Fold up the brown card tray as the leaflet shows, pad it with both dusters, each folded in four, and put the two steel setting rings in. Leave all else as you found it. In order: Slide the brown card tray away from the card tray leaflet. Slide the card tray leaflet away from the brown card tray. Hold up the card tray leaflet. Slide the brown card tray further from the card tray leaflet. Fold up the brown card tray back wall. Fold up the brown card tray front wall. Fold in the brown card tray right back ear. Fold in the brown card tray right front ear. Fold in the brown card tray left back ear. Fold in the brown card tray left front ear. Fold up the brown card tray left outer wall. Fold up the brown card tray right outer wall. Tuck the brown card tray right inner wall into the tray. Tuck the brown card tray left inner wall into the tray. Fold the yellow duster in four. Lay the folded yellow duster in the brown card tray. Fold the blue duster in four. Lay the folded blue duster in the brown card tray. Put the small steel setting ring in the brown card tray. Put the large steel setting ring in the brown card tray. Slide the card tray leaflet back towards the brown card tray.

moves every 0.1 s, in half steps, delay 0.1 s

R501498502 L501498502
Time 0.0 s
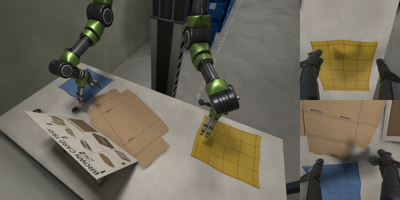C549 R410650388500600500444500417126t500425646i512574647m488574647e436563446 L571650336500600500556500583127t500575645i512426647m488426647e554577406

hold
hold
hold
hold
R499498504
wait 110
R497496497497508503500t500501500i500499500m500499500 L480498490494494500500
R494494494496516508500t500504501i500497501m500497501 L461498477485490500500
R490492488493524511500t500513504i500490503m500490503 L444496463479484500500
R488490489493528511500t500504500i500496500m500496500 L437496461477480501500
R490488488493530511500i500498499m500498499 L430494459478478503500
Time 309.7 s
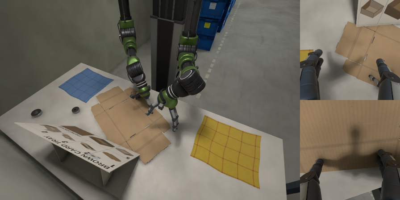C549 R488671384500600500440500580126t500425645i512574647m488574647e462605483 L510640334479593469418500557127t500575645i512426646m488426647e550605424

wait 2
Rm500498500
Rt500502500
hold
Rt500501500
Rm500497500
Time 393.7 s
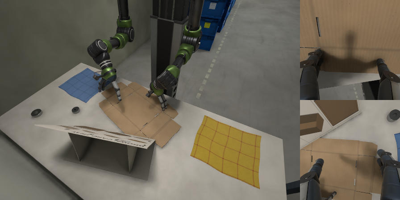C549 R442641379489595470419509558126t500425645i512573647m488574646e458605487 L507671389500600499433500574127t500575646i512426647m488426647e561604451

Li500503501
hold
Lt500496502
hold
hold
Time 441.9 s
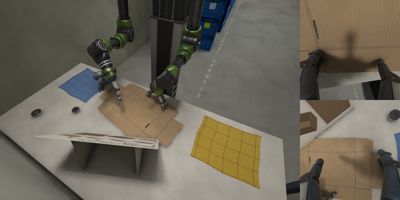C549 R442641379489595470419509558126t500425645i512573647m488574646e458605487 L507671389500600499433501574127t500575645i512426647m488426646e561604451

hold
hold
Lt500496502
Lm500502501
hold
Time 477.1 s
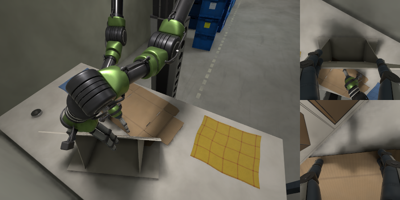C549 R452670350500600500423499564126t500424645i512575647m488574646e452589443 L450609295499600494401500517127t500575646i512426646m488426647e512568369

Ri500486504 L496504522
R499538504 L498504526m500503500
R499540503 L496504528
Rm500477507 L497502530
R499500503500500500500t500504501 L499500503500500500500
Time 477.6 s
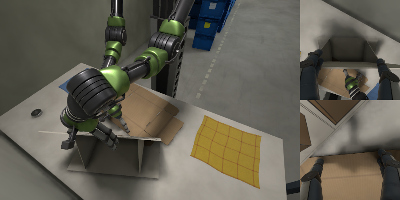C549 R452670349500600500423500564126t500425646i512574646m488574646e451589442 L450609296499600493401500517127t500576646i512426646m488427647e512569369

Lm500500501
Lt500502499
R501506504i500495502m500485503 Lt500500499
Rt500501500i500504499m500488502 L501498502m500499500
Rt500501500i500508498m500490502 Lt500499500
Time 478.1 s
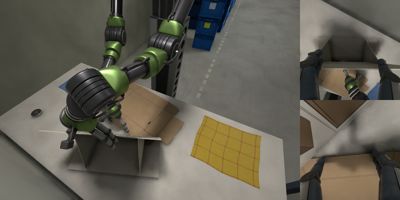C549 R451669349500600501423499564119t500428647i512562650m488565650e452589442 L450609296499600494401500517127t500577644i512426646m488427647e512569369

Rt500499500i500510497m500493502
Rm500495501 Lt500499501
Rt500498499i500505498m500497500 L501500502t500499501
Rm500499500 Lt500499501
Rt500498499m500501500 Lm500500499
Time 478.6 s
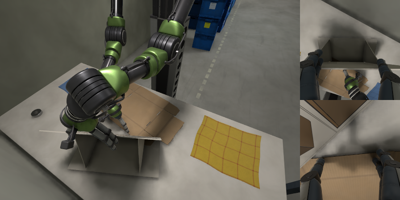C549 R452670349500600501423499564126t500426646i512573647m488565649e452589442 L450609295499600494401500517127t500576645i512426646m488426647e512569369

Rm500502500
Rm500503499
Rt500499500m500504499
Rm500505499
Rm500505499
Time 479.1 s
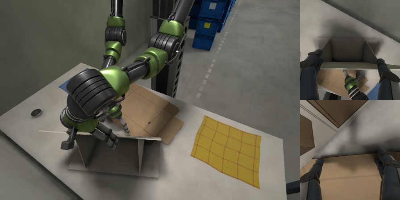C549 R452670349500600501423499564126t500425645i512574647m488570648e452589442 L450609295499600494401500517127t500576646i512426646m488426646e512569369

Rm500504499 Lm500500501
Rm500503498
Rm500503498
hold
Rm500503499 Lm500501500
hold
Rt500501500
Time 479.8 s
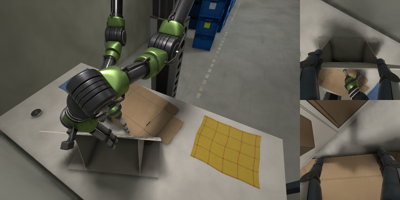C549 R452670349500600500423500564126t500425645i512574647m488575646e452589443 L450609295499600494401500517127t500576646i512426646m488426647e512569369

hold
hold
hold
Rm500499500
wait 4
Rm500498501
hold
hold
Lm500499500
Rm500497502
hold
hold
hold
Rm500496501
hold
hold
Lm500501499
hold
Rm500496502
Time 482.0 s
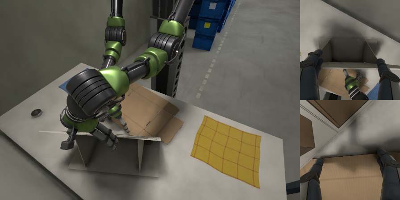C549 R452670349500600501423500564126t500425645i512574647m488575646e452589442 L450609295499600494401500517127t500576646i512426646m488427646e512569369

Lm500499500
hold
Rm500495502
Rt500500501
hold
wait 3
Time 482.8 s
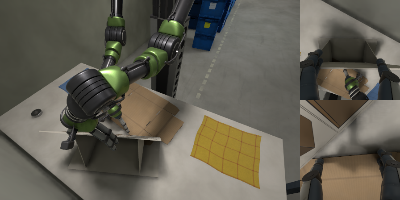C549 R452670349500600501423500564126t500425646i512574647m488574647e451589442 L450609295499600494401500517127t500576646i512426646m488426646e512569369

Rt500501500
Lm500500501
Rt500501499m500495501
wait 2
Lm500501500
hold
Rt500501501 Lm500501500
Lm500501500
Rm500495502
hold
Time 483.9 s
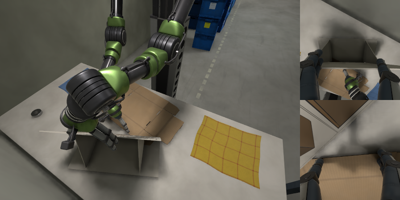C549 R452670349500600501423500564126t500425645i512574647m488574646e451589442 L450609295499600494401500517127t500576646i512426646m488427647e512569369

hold
hold
Rm500496503
hold
hold
Rt500501501
Lm500499500
Rm500496501
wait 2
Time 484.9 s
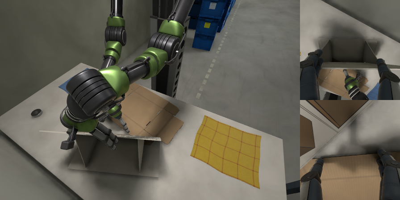C549 R452670349500600501423500564126t500425646i512574647m488574647e452589442 L450609295499600494401500517127t500576646i512426646m488426647e512569369

hold
Rm500496501
hold
Lm500501499
Rt500502500m500496501
hold
Rm500496501 Lm500499500
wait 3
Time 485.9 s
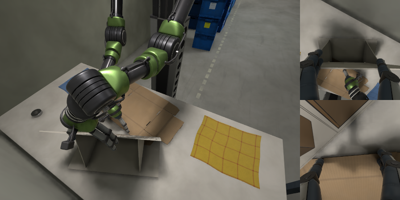C549 R452670349500600501423500564126t500425646i512574647m488574646e451589442 L450609295499600494401500517127t500576646i512426646m488426646e512569369

hold
hold
Rt500501501
Rm500496502
hold
hold
Rt500501500
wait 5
Rm500496502 Lm500500501
hold
hold
R506488506 L505500494
R511476509t500500501 L510502486502500499500
R517468507 L515504483
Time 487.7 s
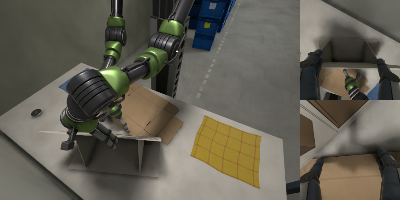C549 R453669350500600501423500564126t500426646i512574647m488571648e452590444 L451610294499600494401500517127t500576646i512426646m488426647e513568368

R520466504498498501500t500499500m500501499 L520502483
R525474498490492503500m500503499 L525502486m500500499
R528480495485484505500 L529500487
R532486490479480507500m500502499 L536500489
R536486487478478509500 L541500489
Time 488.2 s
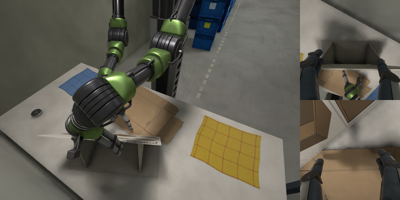C549 R458663349498600493419502558126t500425646i512574647m488573647e455593448 L456610290499600495401500517127t500576646i512426646m488426647e515567366

R541488483476476510500 L546500492
R546488479475476508500 L550500493
R548490479475476508500 L553500496
R549490476475478508500 L552500498
R548492474476476510500 L550500499
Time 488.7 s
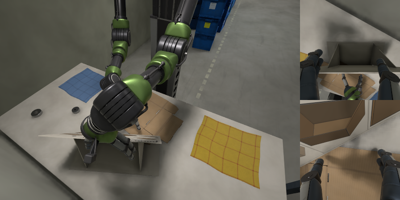C549 R468661343494596474409506542126t500425646i512574647m488574647e458595451 L467611288499600494401500517127t500576646i512426646m488426646e521571366

R548494474475476508500 L547500502
R545494475475476508500 L543500503
R541494479475478508500 L538498507
R536496482476478510500 L530498509
R533498483478478509500 L524498511
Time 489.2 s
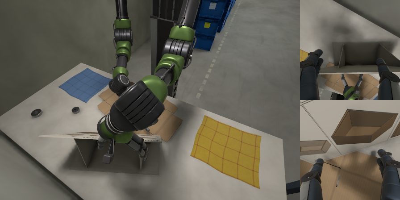C549 R477660337494590456403506524126t500425646i512574647m488574647e461595452 L476611289499600494401500517127t500576646i512426646m488426646e525575368

R527500485483484505500 L516496510
R522500485 L510498512
R519502486 L508498512
R516502484 L506500513
R514504485 L506498511
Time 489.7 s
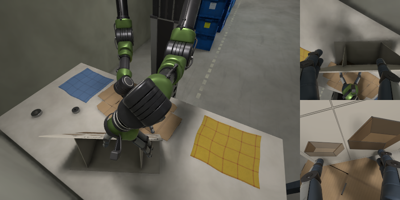C549 R483661333496586449402505517126t500425646i512574647m488574647e463594449 L479611290499600494401500517127t500576646i512426646m488426646e527577369

R510508486 L506498511
R508508487 L506498511
R505512488t500501500 L504500511
Rt500503501 L503500510t500499500
Rt500504501
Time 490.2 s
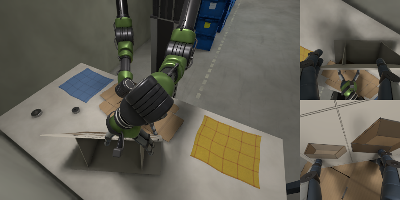C549 R485662331497586449401506516126t500422644i512575646m488574647e463592446 L480611292499600494401500516127t500576645i512426646m488426646e527578370

Rt500505502
Ri500498501
Rt500506502
Rt500506503i500497501
R496508495t500507503 L501500508
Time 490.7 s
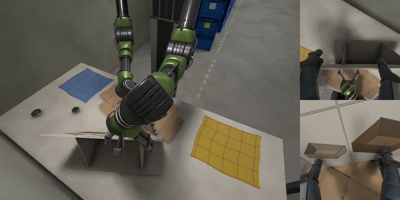C549 R485662331498586449401507516126t500422644i512576646m488574647e463592445 L480611292499600494401500516127t500576645i512426646m488426646e527578370

Ri500496501 L501500510
R498510494t500508503 L502500512
R498512494 L502502512
Rt500509504i500495502 L502500514m500500501
R496514495t500509504 L501500516502504499500t500499501
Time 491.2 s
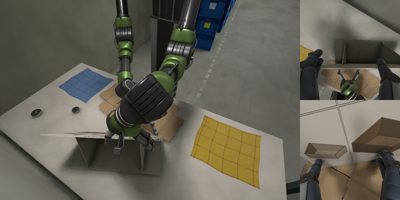C549 R485662331498586449401507515126t500423644i512576645m488574647e463591445 L480610292500600494401500515127t500575645i512426646m488426646e528578371

R496516493i500494503 L502502518
Rt500510504i500493503 L502502518
R496520493 L502504520
R495520491t500511504i500492503 L502504520t500498500
R495522491i500491504 L502506520m500502500
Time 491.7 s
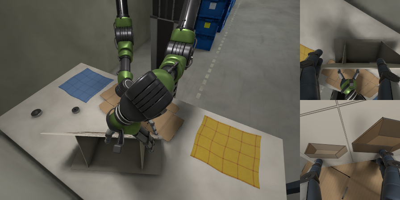C549 R485662331499585448401508515126t500423644i512577645m488574647e463592445 L480610293500600494401501515127t500576645i512426646m488425647e527579371

Rt500512505
Ri500490504 L504508518t500498501m500502500
Rt500513505i500489504 Lm500502500
hold
Rt500514505i500488505
Ri500487505 Lm500501501
Rt500515505
Ri500486505 Lm500501501
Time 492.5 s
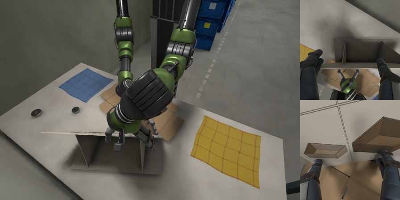C549 R486662331498585448401507515126t500423644i512577646m488574647e463592445 L480609294500600494401501515127t500575645i512426646m488426646e528579371

Rt500516506i500485505
Ri500484505
Rt500517506
Ri500483505
Rt500518507
Rt500519507i500482506
hold
Rt500520506i500481506
Rt500520507
Rt500521507i500480507
Ri500479507
Rt500521507i500478507 Lm500503501
Rt500522507
Ri500477507
Rt500523507 Lt500498501
Ri500476507
Rt500523507i500475507
Rt500523507
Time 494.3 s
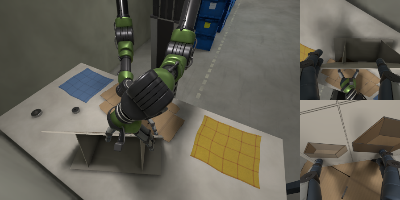C549 R486662331498586448401507515126t500424645i512576646m488574647e464591445 L480609294499600494401500516127t500575646i512426646m488426646e528579371

Ri500474507
Rt500523507i500474507
Ri500473507 L500508515
R492520488t500524507 L501506516
Ri500473507 L502504518
Ri500472507 L502504518
L502504518
R491520486i500472507 L501502523
L502500525
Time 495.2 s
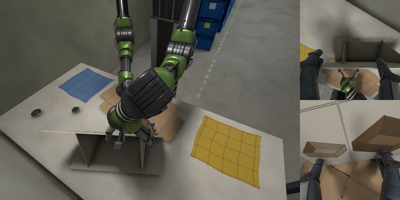C549 R486662331498586448401507515126t500425645i512575646m488574647e464592445 L481609295500600494401500516127t500575646i512426646m488426647e528579372

Ri500472507
R491520486t500523506i500472507 L500500527
Ri500472507 L500500527
hold
Lt500499500
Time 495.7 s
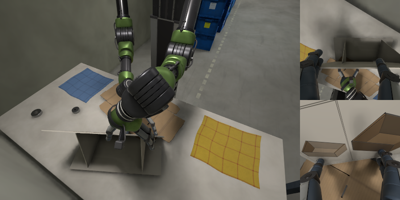C549 R486662331498586449401507515126t500427646i512575646m488574647e464592446 L481608295499600494401500516127t500574646i512426646m488426646e528580372

Rt500520506i500472507 Lm500502502
hold
Rt500519505 Lt500501500
Rt500518505 Lt500501500
Lm500505502
Rt500516505i500474506 Lm500505501
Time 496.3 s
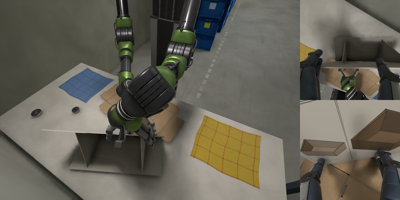C549 R486663331498586449401507516126t500428647i512572647m488574647e464592446 L481608295499600494401500516127t500574646i512426646m488424647e528580372

L498506526m500505501
Rt500515505i500475506 Lt500501500m500505501
Rt500514504i500476505
Rt500513504i500477505 Lt500501499
hold
Rt500512504i500478505
Rt500511504i500479505
Ri500480505
Rt500510503i500481505 Lt500502499
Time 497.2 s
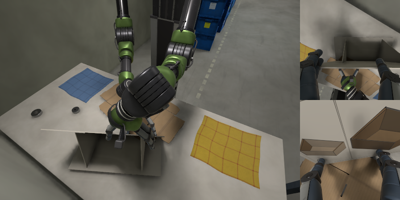C549 R486663331497586449402506516126t500428647i512571648m488574647e464592446 L481608295499600494401500516127t500574646i512426646m488426647e528580372

Rt500509503i500482505
Ri500482505
Rt500508503i500483505 Lt500503499
Rt500507502 Lm500503501
Rt500507502i500484504
Rt500506502 Lm500502501
Ri500484504 Lt500503499
Rt500506502i500485504
Rt500505502i500485504
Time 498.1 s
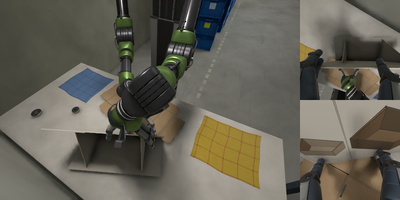C549 R485664331496586449402506517126t500427646i512572647m488574647e464592445 L481607295499600494401500516127t500574646i512426646m488426647e528580372

Ri500486504
Rt500505502
Rt500505502 Lt500503498
Ri500486504
Rt500505502 Lt500504498
Lm500502501
Rt500505502i500486505
Rt500505502
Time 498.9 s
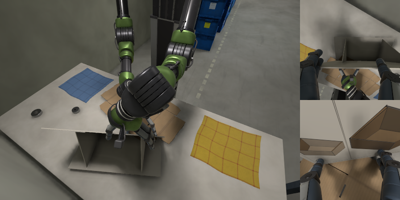C549 R485664331496586450402505517126t500426646i512574646m488574647e464591445 L481607295499600494401500517127t500575645i512426646m488426647e528580372

hold
Rt500505502
Ri500484505
Rt500505502
hold
Ri500483505
hold
Ri500482506
hold
Ri500481506
hold
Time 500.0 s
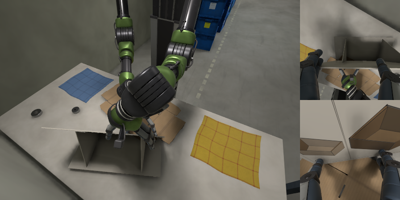C549 R485664331495586450402505517126t500424645i512576646m488574647e464591445 L481607295499600494401500517127t500575645i512426646m488426647e528580372

Rt500506503i500480506
hold
Rt500507503i500479506
Lt500504499
hold
Rt500508503i500478506
hold
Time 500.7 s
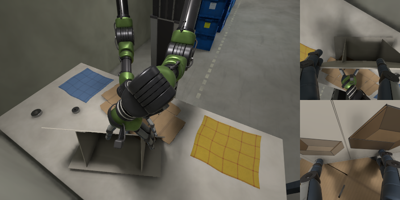C549 R485664331495586450402505517126t500424645i512575646m488574647e464591445 L481607295499600494401500517127t500576646i512426646m488425646e528580372

Lt500502498
Ri500478506 Lm500504501
Rt500508503
Ri500478506 Lm500504502
Rt500509503
Lt500503499
Ri500478506
hold
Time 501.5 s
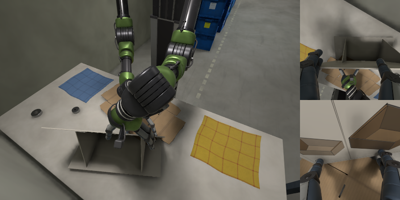C549 R485664331495586450402505517126t500425645i512574646m488574647e464591445 L481607295499600494401500517127t500576645i512426646m488425646e528580372

R494506487 Lt500502499m500505502
hold
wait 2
Ri500480505 Lt500501500
hold
Ri500481505
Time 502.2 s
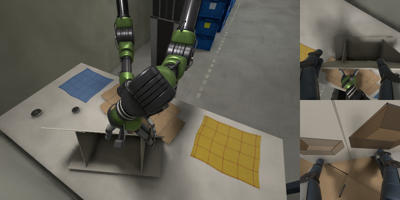C549 R485664331495586450402504517126t500425645i512572647m488574647e464591445 L481607295499600494401500517127t500576645i512426646m488426647e528579372

Lm500505501
Rt500507503i500483505 Lt500499500
Ri500484505
Ri500485505
hold
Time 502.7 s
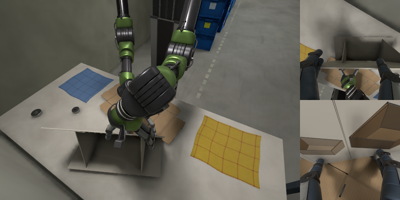C549 R485664331495586450402504517126t500426646i512572648m488574647e464591445 L481607295499600494401500517127t500575645i512426646m488427646e528579372

Ri500485504
Rt500506503i500486504 Lm500503501
hold
Ri500487504
Rt500506502 Lm500502502
Ri500487504
Ri500488504
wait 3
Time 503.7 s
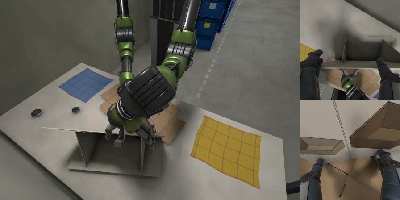C549 R485664331495586450402504517126t500425646i512574647m488574647e464591445 L481607295499600494401500517127t500575645i512426646m488425647e528579372

Rt500506502i500487504 Lt500500501
Lm500504501
Ri500487503
hold
Lt500498500
